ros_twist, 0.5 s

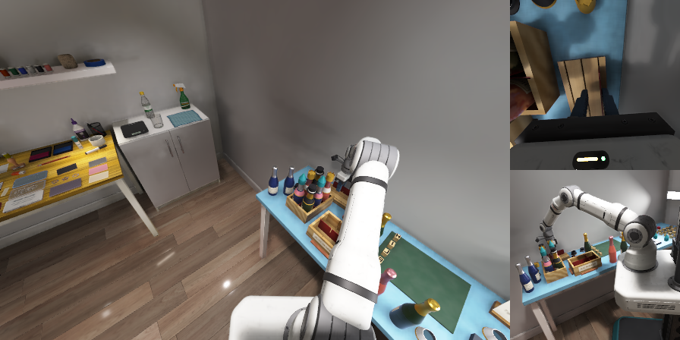R 686 -291 54, 0 0 -100, 64 -77 0, 25. Base. Head 1 42. Camera 8 151 775, 75 1 -66, 2 -100 0

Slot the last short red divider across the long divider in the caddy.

twist: {linear: {x: 0.001, y: 0.000, z: -0.001}, angular: {x: 0.00, y: 0.00, z: 0.05}}
gripper: {position: 0.000}
cmd_vel: {linear: {x: 0.000, y: 0.000}, angular: {z: 0.000}}
head: {pan: 0.00, tilt: 0.00}
